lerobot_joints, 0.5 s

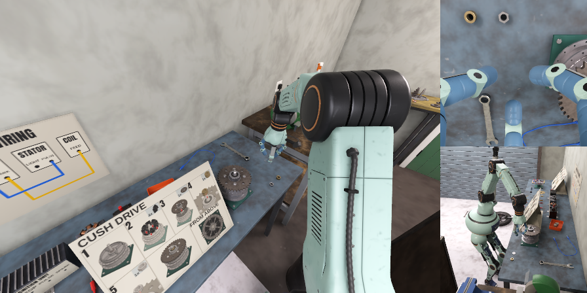R joints 34 22 90 6 61 -112, 433 -281 1043, 2 1 -100, 24 97 1, 35, tips 0 -26 147, 22 13 147, -22 12 146. Torso joints 273. Base. Camera 49 171 1534, 69 -36 -62, -46 -89 0
{"j1.pos": 33.6, "j2.pos": 22.2, "j3.pos": 89.8, "j4.pos": 6.1, "j5.pos": 60.9, "j6.pos": -112.4, "grip.pos": 25, "thumb_x.pos": 0.0, "thumb_y.pos": -25.9, "thumb_z.pos": 146.7, "index_x.pos": 22.3, "index_y.pos": 12.8, "index_z.pos": 146.6, "middle_x.pos": -22.0, "middle_y.pos": 12.5, "middle_z.pos": 146.2, "t1.pos": 272.7, "forward.pos": 0.0, "left.pos": 0.0, "turn_left.pos": 0.0}

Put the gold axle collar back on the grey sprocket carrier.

{"j1.pos": 41.0, "j2.pos": 32.5, "j3.pos": 83.3, "j4.pos": 6.8, "j5.pos": 57.6, "j6.pos": -120.4, "grip.pos": 25, "thumb_x.pos": 0.0, "thumb_y.pos": -26.1, "thumb_z.pos": 146.7, "index_x.pos": 22.8, "index_y.pos": 12.6, "index_z.pos": 146.2, "middle_x.pos": -22.4, "middle_y.pos": 12.6, "middle_z.pos": 146.3, "t1.pos": 272.7, "forward.pos": -0.2, "left.pos": 0.0, "turn_left.pos": 0.0}
